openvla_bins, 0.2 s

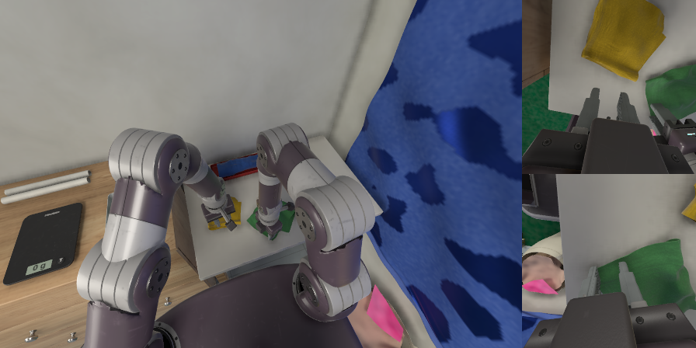R 28 226 847, 1 62 78, -61 -62 49, 31. L -135 165 779, 1 57 82, 91 -35 23, 30. Base. Head -20 52. Camera 826, 0 -61 -79

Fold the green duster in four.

128 131 131 128 128 128 85 128 128 128 128 128 128 80 128 128 128 128 128
